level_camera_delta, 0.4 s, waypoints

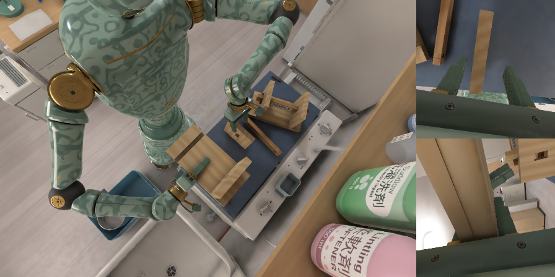R 43 688 124, 67 0 74, -1 100 2, 26. L 186 755 293, 23 94 -26, -74 0 -67, 55. Base. Camera 1776, 7 95 29, 100 -7 0

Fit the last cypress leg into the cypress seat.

R500499500500500499490 L501511509502492500500 B500500500
